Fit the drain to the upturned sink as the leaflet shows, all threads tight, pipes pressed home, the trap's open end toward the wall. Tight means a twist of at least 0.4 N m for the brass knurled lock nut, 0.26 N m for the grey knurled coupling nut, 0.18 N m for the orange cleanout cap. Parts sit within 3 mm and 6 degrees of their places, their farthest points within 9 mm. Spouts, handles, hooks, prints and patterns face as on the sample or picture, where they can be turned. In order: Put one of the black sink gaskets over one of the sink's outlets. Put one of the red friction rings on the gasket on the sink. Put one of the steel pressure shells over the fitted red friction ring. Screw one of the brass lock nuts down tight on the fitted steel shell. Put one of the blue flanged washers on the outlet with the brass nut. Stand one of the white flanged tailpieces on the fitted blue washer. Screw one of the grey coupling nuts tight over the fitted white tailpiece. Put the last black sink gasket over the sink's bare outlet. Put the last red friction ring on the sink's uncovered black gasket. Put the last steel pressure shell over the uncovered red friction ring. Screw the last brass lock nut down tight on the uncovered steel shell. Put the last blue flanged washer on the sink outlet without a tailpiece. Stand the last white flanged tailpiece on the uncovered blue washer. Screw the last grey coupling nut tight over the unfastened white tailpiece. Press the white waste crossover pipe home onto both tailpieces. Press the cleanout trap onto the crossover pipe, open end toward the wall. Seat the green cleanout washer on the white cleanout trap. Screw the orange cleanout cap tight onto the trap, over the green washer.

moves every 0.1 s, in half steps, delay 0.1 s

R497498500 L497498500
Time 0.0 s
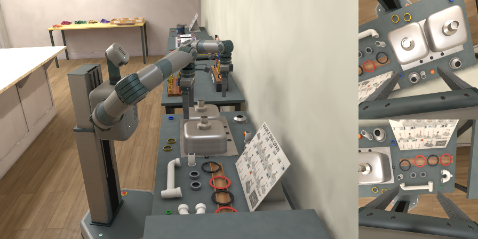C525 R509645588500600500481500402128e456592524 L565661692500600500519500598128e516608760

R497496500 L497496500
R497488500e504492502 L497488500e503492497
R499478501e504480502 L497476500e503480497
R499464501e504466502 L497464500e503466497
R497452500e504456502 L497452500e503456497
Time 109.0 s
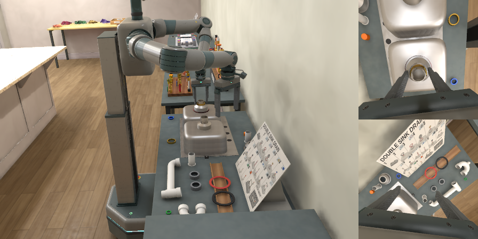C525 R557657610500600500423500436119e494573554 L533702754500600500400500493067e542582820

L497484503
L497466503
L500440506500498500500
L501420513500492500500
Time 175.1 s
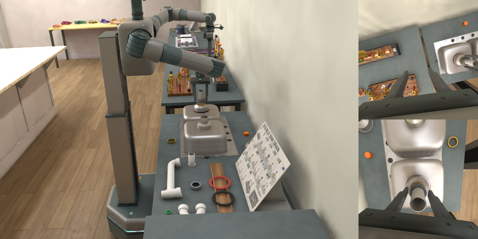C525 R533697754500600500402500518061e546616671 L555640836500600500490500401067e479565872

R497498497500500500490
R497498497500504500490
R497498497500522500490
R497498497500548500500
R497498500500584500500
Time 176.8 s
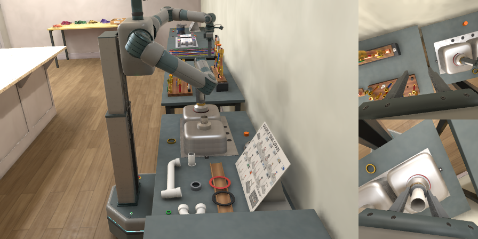C525 R533697754500600500565500576057e535639669 L555640836500600500490500401067e478565872

R497500497499542499490
R497500497499520499490
hold
R497500497500510500500
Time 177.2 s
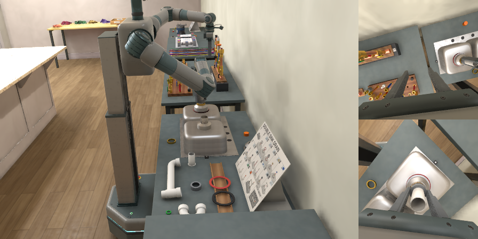C525 R533697754500600500583500556055e532642669 L556640836500600500490500401067e479565872

hold
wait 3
R497500497500510500512
hold
R497498500
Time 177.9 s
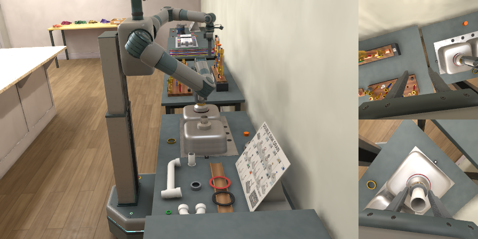C525 R533697753500600500584500555067e532642669 L556640836500600500490500401067e479565872

hold
hold
hold
hold
R497482497
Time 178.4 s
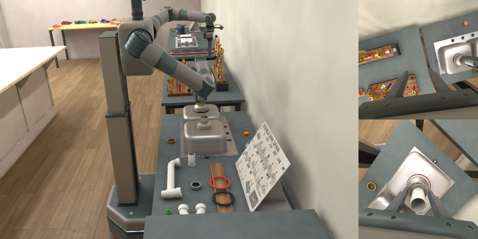C525 R533697754500600500585500553067e532643669 L556640836500600500490500401067e479565872

R497460497
R499424499
R499396499e546430509
R499384490500498500500e564400501
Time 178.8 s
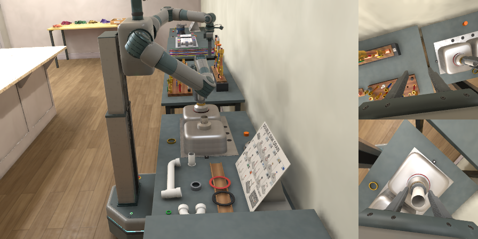C525 R533692754500600500585500553067e533641670 L556640836500600500490500401067e479565872

R501388475500496500540e573382485
R501414439500488500540e567390449
R503440405500482500540e556410413
R504468374499478501518e536444383
